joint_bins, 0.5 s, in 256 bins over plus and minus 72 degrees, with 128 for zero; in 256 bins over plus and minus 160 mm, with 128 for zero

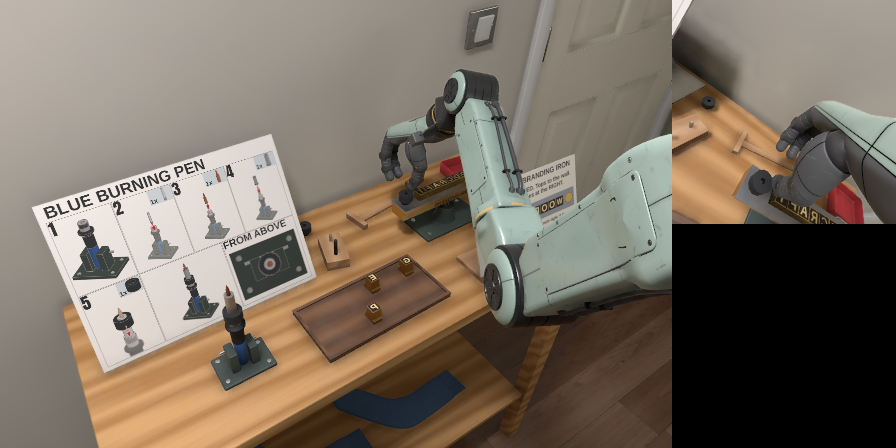R joints 11 26 87 17 -79 -26, 724 -52 950, 1 1 -100, 96 28 1, 34, tips 15 35 147, 30 88 150, 8 88 150, -13 49 79. Torso joints 716. Base. Camera -63 294 1532, 75 -19 -63, -26 -96 -2

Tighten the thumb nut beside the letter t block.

123 124 135 125 126 133 115 132 121 129 128 128 128 128 128 128 128 128 128 128 128 128 128
